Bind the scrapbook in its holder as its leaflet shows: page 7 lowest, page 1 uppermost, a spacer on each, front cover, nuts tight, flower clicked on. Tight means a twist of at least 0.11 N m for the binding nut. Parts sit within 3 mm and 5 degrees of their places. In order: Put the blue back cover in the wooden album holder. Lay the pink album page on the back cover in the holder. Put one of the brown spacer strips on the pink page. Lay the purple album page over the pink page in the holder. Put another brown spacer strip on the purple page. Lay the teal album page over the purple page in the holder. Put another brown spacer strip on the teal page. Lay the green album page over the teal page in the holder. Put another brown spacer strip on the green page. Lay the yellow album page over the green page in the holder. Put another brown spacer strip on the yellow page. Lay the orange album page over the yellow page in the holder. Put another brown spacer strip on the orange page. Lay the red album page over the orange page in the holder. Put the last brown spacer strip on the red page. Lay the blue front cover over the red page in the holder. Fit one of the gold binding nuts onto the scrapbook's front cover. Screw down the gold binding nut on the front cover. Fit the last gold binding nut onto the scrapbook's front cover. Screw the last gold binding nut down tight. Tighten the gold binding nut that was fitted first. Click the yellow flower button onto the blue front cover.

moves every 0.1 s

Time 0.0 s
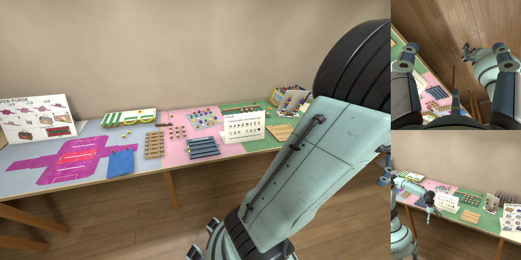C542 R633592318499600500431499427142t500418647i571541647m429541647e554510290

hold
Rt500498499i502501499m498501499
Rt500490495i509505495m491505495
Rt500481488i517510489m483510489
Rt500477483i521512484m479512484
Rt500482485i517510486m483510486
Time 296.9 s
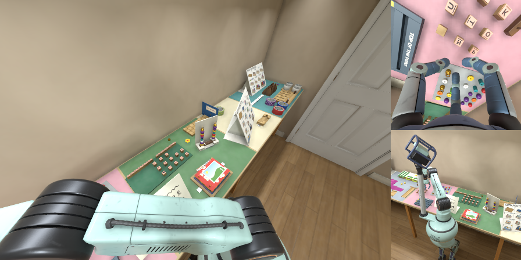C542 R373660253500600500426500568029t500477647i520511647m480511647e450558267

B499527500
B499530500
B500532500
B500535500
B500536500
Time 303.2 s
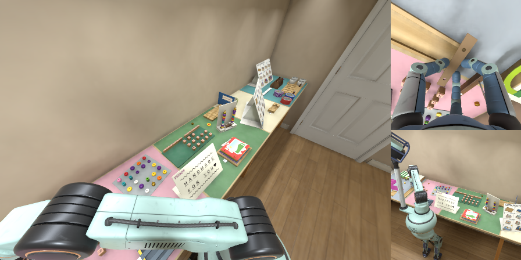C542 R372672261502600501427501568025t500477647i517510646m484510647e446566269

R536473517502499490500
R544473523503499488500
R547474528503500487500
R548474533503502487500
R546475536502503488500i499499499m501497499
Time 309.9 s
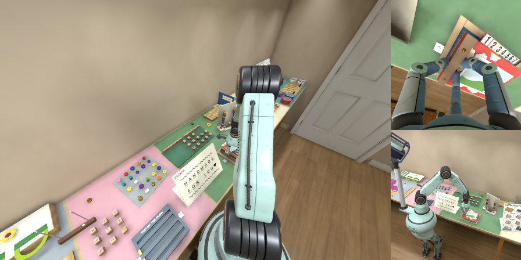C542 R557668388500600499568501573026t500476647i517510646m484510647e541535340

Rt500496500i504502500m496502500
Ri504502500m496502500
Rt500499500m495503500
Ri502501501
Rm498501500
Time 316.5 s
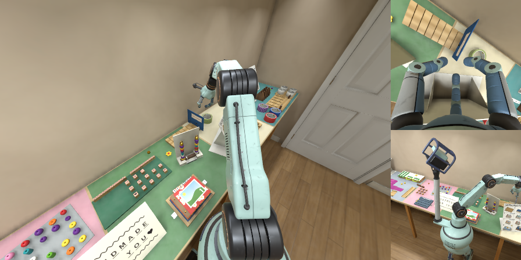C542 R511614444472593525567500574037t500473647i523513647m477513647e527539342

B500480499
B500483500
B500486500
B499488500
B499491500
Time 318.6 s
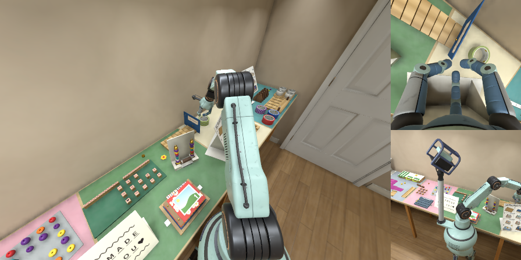C542 R510634442472593525566500575019t500482646i515509646m485508646e527542346

R499532500t500499500i501500500m500501500
R500520500t500501500i499499500m502500500
R500509500
R500503500500501500500
Rm501499500
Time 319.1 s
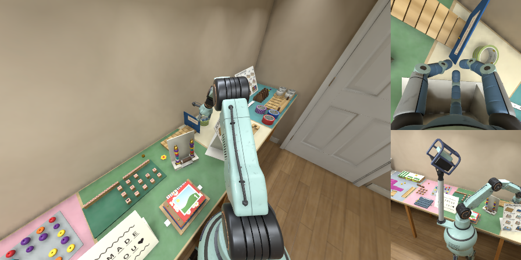C542 R509644442473593525567500574016t500483646i514508645m487508646e527546349

Ri499500500
R500500500
R499504501t500499501i501501501m498501501
R498508502500500501500
R496514505
R495518506499500501500
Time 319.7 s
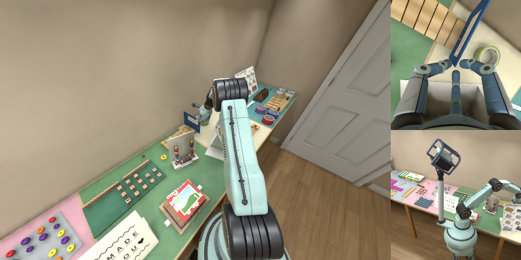C542 R508647444472593525568500574018t500483647i514509646m486508646e526549351

R494520506
R494519505
R495516505
R496515504
R496511503
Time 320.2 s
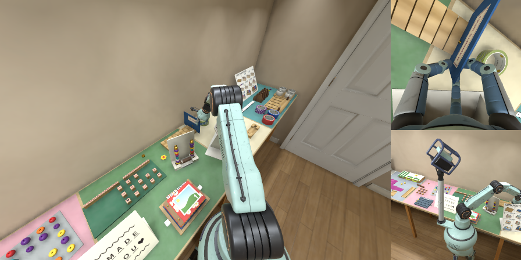C542 R506656446472593524568502574018t500483647i515509646m485509646e525556355

R497507501
R499503501
R500501500
hold
hold
Rt500505500i497498501m504497500
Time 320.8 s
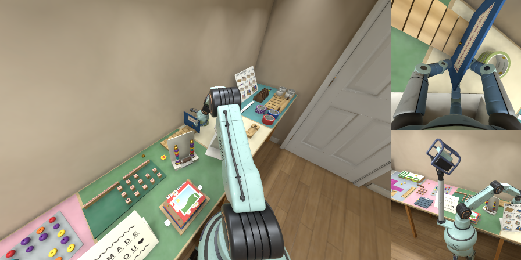C542 R505658447472593524568501574018t500483647i515509646m485509646e525557356

hold
Rt500505500i496497500m504497500
Rt500505500i495497500m505498500
Rt500505500i495497500m505498500
Rt500500499i495497500m505497500
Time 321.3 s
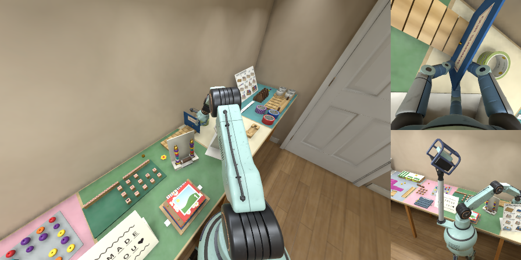C542 R505658447472593524568501574006t500489647i510506648m491506647e525557356

Ri500499499m505496499
Rt500505498i496497498m503497498
Ri497498498
Ri496498498
hold
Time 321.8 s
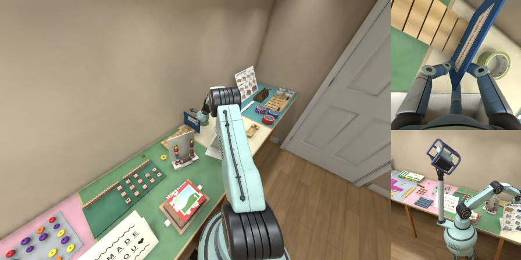C542 R505658447472593524568501574003t500490647i508505647m493505647e525557356

hold
R500496500
R500490500
R500478500
R500467500
R499455501
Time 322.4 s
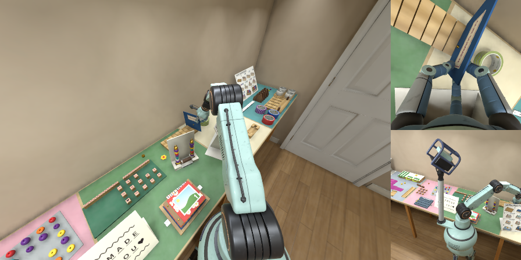C542 R505650447472593524568501574003t500490647i507506647m493505647e525553353

R497447503
R495443504
R495442505
R496443504
R501446502501499501500
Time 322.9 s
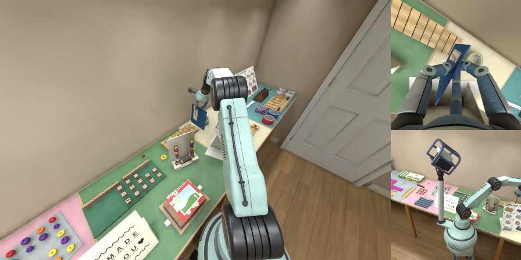C542 R503620449472593525568501574003t500490647i507505647m493505647e525545348

R512458495503498503500
R524469487505497505500
R531478477507495509500
R531484470510492513500
R523487468512489516500
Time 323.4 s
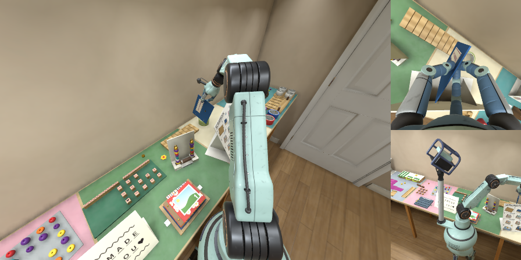C542 R513604442460586531563501578003t500490647i507505647m493505647e533531336

R514488467513489519500
R508490467513492521500
R504492468513495520500
R503495474511497516500
R503497482507499510500
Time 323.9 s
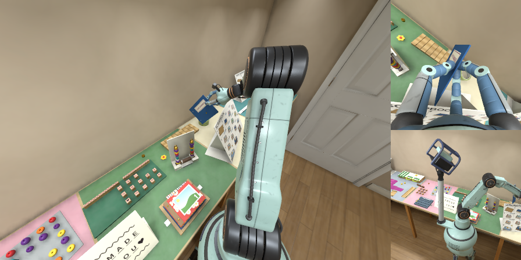C542 R518597424429555543551500586003t500490647i507505647m493505647e540522324

R502499491503500505500
hold
Ri499497499m501498499
hold
hold
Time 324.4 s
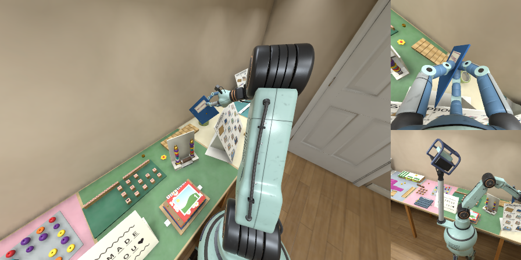C542 R518597421426551544551500586003t500490647i507505647m493505647e540521323

hold
R500501500
R500501499
hold
hold
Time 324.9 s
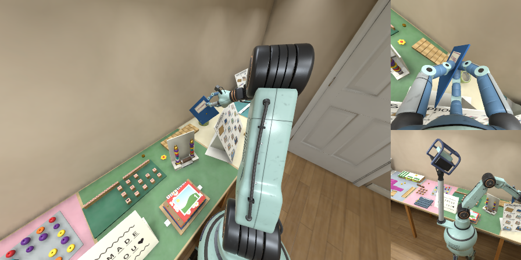C542 R518597421426551544551500586003t500490647i507505647m493505647e540521323

hold
Rt500508496i494495496m507495496
R499499500500500501500t500513493i488492492m513492491
R497492497499500504500t500517490i483488487m518489487
R494483492498500508500i482488487m517488487
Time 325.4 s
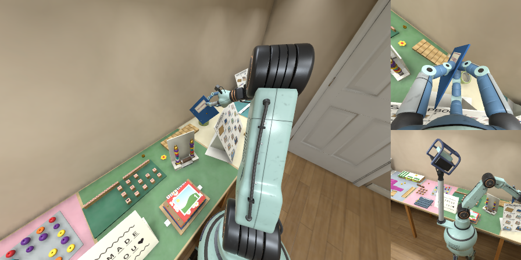C542 R518596421425549544551502586000t500491647i506505646m495505646e540521322

R488472483496498513500t500516491
R481465473493496518500
R477468463490493520500
R476476455488490519500
R477488450485487517500
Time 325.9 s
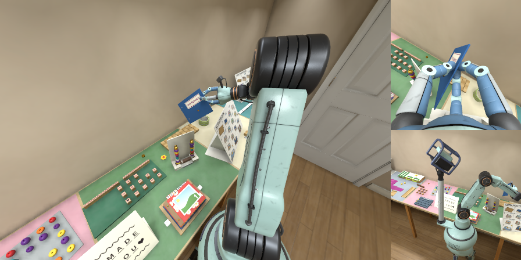C542 R507580404410530531539529587000t500491647i506505646m495505646e538517315

R479501447483486515500
R481514447480486513500
R485525449478486511500
R489536453477487507500
R492544457476488504500
